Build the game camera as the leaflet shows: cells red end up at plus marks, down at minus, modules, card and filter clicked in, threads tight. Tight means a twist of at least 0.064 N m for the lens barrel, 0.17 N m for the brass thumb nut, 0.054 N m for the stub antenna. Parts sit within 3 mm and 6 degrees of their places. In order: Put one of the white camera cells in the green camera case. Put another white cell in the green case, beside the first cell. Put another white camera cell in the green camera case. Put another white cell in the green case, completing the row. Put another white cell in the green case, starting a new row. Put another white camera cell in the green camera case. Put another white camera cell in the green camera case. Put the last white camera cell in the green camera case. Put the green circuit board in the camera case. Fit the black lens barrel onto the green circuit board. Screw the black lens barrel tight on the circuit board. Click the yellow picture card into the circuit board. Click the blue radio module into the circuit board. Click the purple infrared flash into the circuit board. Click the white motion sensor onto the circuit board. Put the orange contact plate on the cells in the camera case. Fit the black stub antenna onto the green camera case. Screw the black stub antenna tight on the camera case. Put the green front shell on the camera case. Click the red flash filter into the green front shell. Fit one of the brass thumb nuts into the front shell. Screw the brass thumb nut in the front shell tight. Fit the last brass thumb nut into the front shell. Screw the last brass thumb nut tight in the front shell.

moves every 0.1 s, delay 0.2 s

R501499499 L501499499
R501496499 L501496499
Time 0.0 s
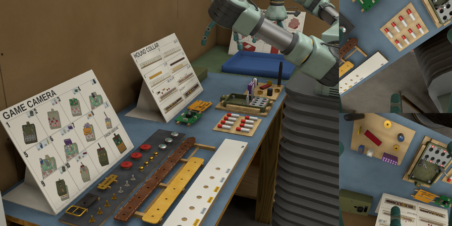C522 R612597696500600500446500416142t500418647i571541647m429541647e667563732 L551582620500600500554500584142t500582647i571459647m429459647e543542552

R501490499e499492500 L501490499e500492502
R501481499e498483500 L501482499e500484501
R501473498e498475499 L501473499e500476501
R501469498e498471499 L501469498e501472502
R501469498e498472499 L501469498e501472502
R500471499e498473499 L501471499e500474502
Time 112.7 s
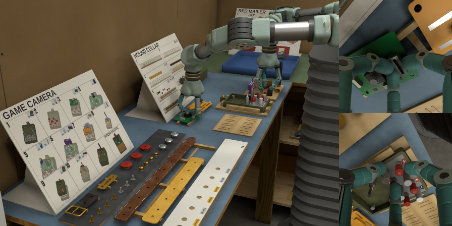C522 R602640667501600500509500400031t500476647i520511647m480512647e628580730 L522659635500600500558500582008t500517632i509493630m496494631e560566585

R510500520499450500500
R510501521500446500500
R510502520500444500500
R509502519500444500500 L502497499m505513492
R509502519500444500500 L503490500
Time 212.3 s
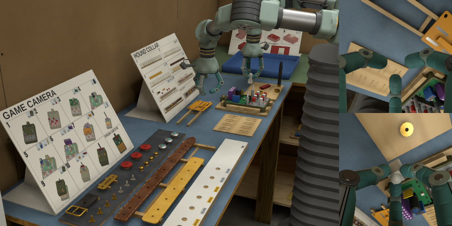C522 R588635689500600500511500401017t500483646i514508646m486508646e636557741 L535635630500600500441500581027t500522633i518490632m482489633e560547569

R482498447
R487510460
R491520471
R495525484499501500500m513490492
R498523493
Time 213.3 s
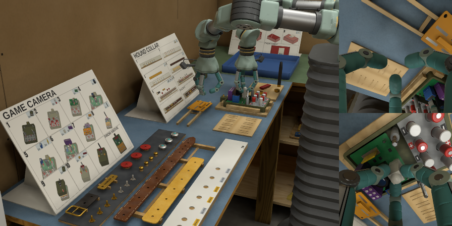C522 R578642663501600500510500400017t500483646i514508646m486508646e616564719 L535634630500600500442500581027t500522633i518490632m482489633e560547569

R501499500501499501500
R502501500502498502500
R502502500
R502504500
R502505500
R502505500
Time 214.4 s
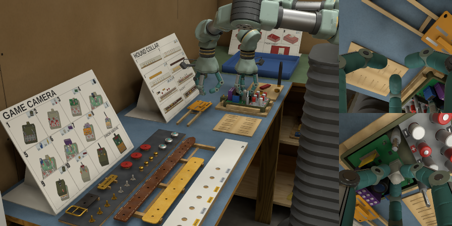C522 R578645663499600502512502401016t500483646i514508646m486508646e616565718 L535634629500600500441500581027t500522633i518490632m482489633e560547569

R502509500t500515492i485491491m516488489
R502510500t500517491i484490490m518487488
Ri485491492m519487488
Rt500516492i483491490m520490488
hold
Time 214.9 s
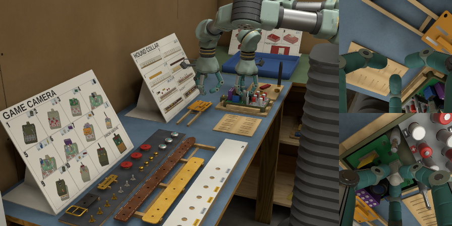C522 R578646662499600502512502401015t500483646i512507644m486507645e616566718 L535634629500600500441500581027t500522633i518490632m482489633e560547569

hold
R501503501 L501505509500497500500t500502500i503498500m498499500
R501500501t500511495i488493494m514491492 L501513520500493500500
R501500501t500504499i496497499m505497498 L502524535500485500500m498499500
Rt500499500i501500500m499500500 L502531546500478500500
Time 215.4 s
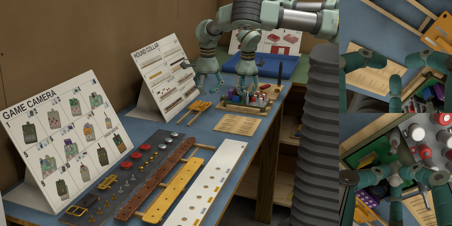C522 R579646662499600502512502401014t500484646i512507644m487509645e616566718 L535635630500600500441500581028t500522633i518489632m481489633e560548570

Rt500498500i501501500m498501500 L503535553500474500500
Rt500498499i502501499 L504534553500474500500
L504528544500479501500
R502497500m499500500 L503521532500486501500
R502487500m498500500 L502511518
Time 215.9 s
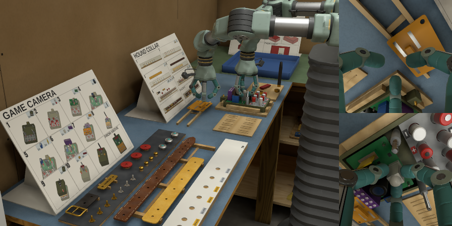C522 R578646663499600502512502401019t500481646i514508644m486510645e616566718 L535650651501600500417501556032t500524633i521488632m479488633e561560590

R502474501501499500500
R507465507501494500500i499500500
R516462515500487500500t500498501i504503503m498499501
R528466530500478499500i504502503m497500501
R539472543499469499500
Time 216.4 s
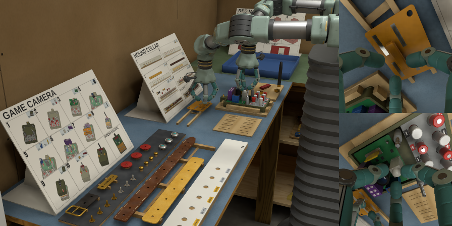C522 R580638664499600502516503401021t500481645i514508644m484510645e617561719 L536654658500600500412500548032t500524633i521488632m479488633e564566600

R547479554500460499500
R551483558500454499500
R553484559500450499500
R553485558500449498500
R553485557500449499500e572480538
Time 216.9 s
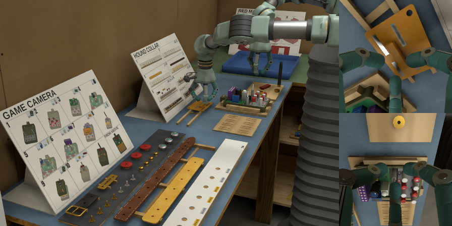C522 R597627685499600501565502424026t500479646i518510647m481510646e634550737 L536654658500600500413500548032t500524633i521488632m479488633e564566599

R552486557500450499500
R551487556500455499500
R549490553500461499500
R540497543500471499500
R529503531500480499500e544515510
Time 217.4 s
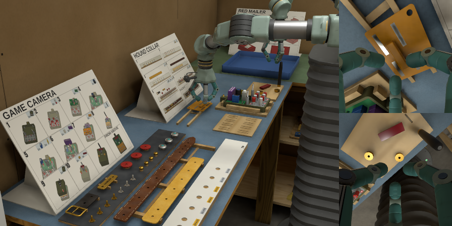C522 R620622711499600500599501487026t500479646i518510647m481510646e667542755 L536654658500600500413500549032t500524633i521488632m479488633e564566599

R515505516e521512505
R506502506501496499500e506507502
Re499503501
hold
hold
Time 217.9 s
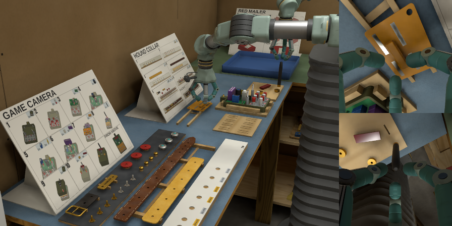C522 R630623721500600499599500510026t500479646i518510647m481510646e687546759 L536654658500600500413500549032t500524633i521488632m479488633e564566599

hold
R501499499
hold
R500499498 L500499498
R499499497 L500499497
hold
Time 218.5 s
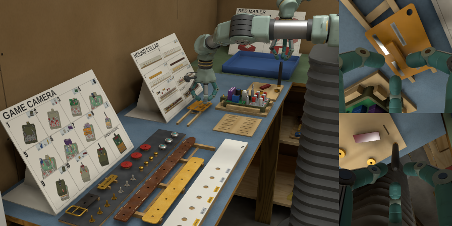C522 R630623721500600500599500510026t500479646i518510647m481510646e687546759 L536654658500600500413500549032t500524633i521488632m479488633e564566599

hold
hold
hold
L501509498500499500500
L502518498
L502518498
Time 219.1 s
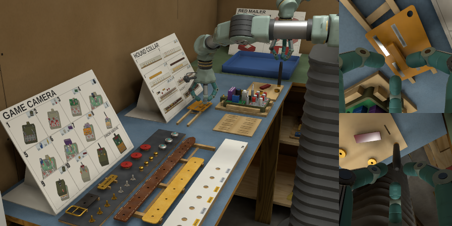C522 R630623721500600500599500510026t500479646i518510647m481510646e686546759 L535654658500600500413500549032t500524633i521488632m479488633e563566599

hold
hold
hold
Lt500495500i497502500m503502500
Lt500494500i496502500m504502500
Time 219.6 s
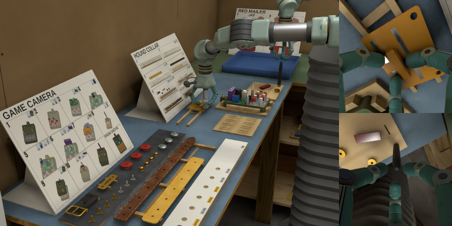C522 R630623721500600500599500510026t500479646i518510647m481510646e686546759 L536659658500600499412500548032t500524632i521488632m480488632e564570600

hold
Lt500496500i496502500m504502500
Lt500503500i496502500m504502500
Li496503500m504502500
Li496503500m504502500
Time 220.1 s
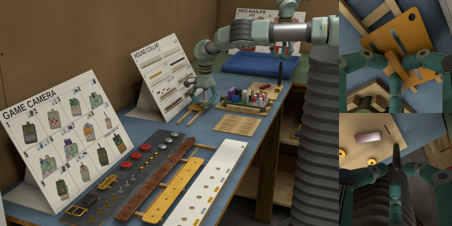C522 R630623721500600500599500510026t500479646i518510647m481510646e686546759 L536659658500600500412500548021t500518632i517490632m484490632e564570600

Li496502500m504503500
Li496502500
Li496502500m504503500
Li496503500m499500500
Li496503500
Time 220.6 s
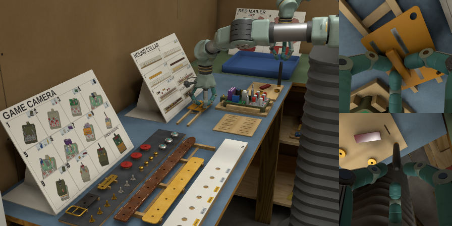C522 R630623721500600500599500510026t500479646i518510647m481510646e686546759 L536659658500600499412500548016t500522632i511493632m489494632e564570600

Li496503500
Li496503500
Lt500498500i498501500
Lt500495499i497502497m505502498
Lt500491496i493504493m509505494
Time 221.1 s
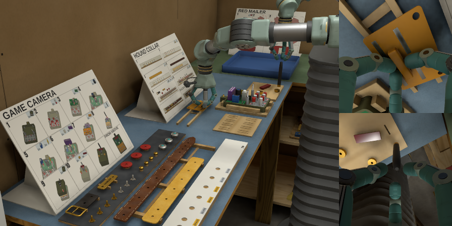C522 R630623721500600500599500510026t500479646i518510647m481510646e686546759 L536659658500600499412500548013t500522632i506496633m488493632e564570600

Lt500490495i490506491m511506492
hold
Lt500491496i490508492m509506494
Li491508492
hold
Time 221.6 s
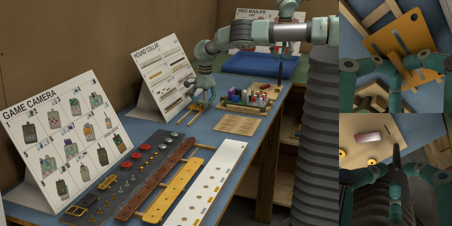C522 R630623721500600500599500510026t500479646i518510647m481510646e686546759 L536660658500600499412500548008t500519632i504495631m492495630e564570600

Lt500491495
hold
L501497498
L502487498
L504474498
L512463498501499500500
L522458498
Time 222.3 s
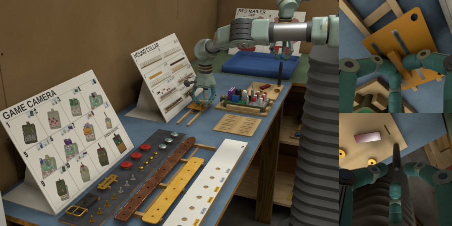C522 R630623721500600500599500510026t500479646i518510647m481510646e686546759 L536657658500600499412500548007t500519632i504495632m492495631e564569600

L534461497500498500500
L542467498
L549475497499498500500
L552480497499498499500
L554483497500497499500
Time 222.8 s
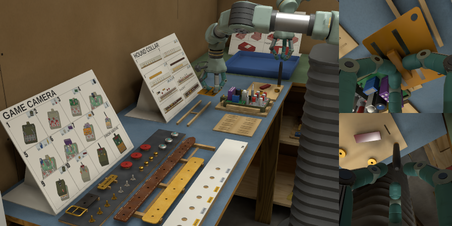C522 R630623721500600500599500510026t500479646i518510647m481510646e686546759 L548642657499600500411499546007t500519632i504495632m492495631e562555594

L553484497
L553485497500498500500
L554485496499498500500
L555486496499498499500
L554488497500498499500
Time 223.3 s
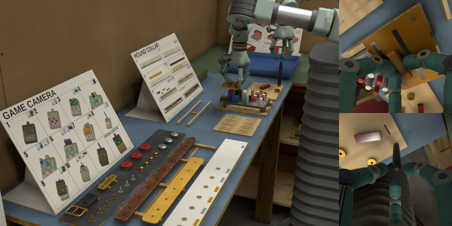C522 R630623721500600500599500510026t500479646i518510647m481510646e686546759 L571635656499600500410500543007t500519632i504495632m492495631e563547592

L551493497500498499500e506493515
L544499497
L530508498
L516514498
L505513498
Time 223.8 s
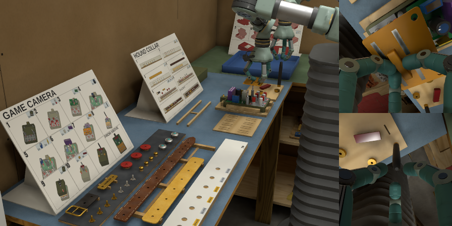C522 R630623721500600500599500510026t500479646i518510647m481510646e686546759 L593632655500600499408500540007t500519632i504495632m492495631e565543598

hold
hold
hold
hold
hold
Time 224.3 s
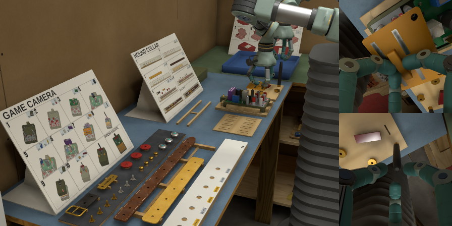C522 R630623721500600500599500510026t500479646i518510647m481510646e686546759 L595636655500600499408501540007t500519632i504495632m492495631e565546600

R501501499
R501503499 L501500499
R501505499 L501500498500501499500
R501506499 L501500498
R502506499 L500500498
R502505499 L501500499500501499500
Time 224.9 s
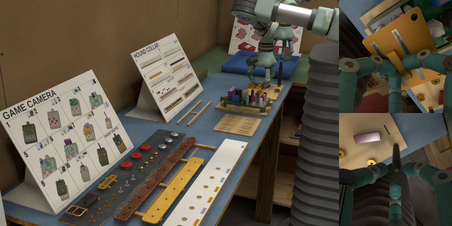C522 R630624721500600500599500510026t500479646i518510647m481510646e686547759 L595636655500600499409501541007t500519632i504495632m492495631e565546600

R501505499 L501501498
R501505499
R501506499
R501506499 L500500499
R501506499
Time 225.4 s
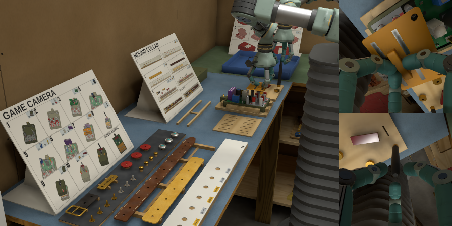C522 R630627721500600500599500510026t500479646i518510647m481510646e686549760 L595637655502600499409502542007t500519632i504495632m492495631e565547600

R501505499 L501500499
R501505498 L501500499
R500505498
R500506498 L501501498
R500506499
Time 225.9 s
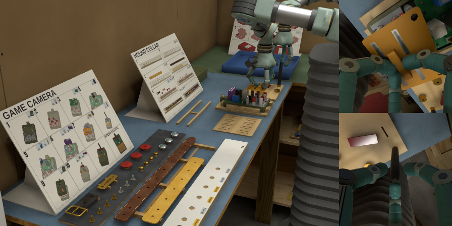C522 R630630722500600500599500510026t500479646i518510647m481510646e685550760 L595637655502600499409502542007t500519632i504495632m492495631e565547600

R501506499 L501501498499500500500
R501505499
R501505498 L501500499
R501505498 L500500499
R501506498
